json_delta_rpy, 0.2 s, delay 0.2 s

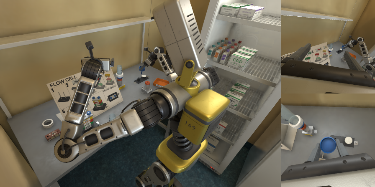R 607 -272 1014, 52 25 -82, 44 -90 1, 48. L 425 189 1271, 78 -59 -23, -61 -79 -3, 110. Base. Camera -227 519 1606, 58 -55 -60, -65 -75 6

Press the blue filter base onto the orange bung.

{"right": {"position": {"x": -35.7, "y": 9.6, "z": -0.3}, "rotation": {"roll": -0.2, "pitch": -0.4, "yaw": 2.2}, "grip": 0.34}}
